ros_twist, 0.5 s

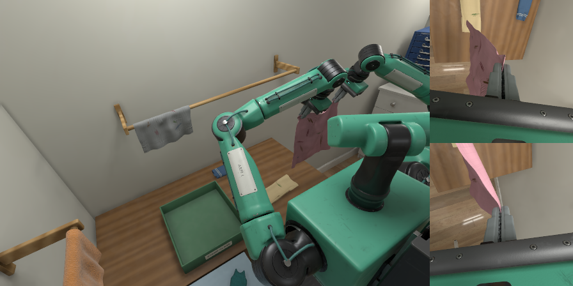R 433 -377 1263, 43 1 -90, 90 1 43, 2. L 429 -183 1260, 43 0 -90, 90 0 43, 2. Base. Camera -105 431 1730, 74 -30 -60, -46 -88 -13

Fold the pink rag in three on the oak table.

right_twist: {linear: {x: 0.046, y: 0.002, z: -0.039}, angular: {x: 0.01, y: -0.06, z: 0.00}}
right_gripper: {position: 0.003}
left_twist: {linear: {x: 0.041, y: 0.002, z: -0.033}, angular: {x: 0.01, y: -0.05, z: 0.00}}
left_gripper: {position: 0.003}
cmd_vel: {linear: {x: 0.000, y: 0.000}, angular: {z: 0.000}}
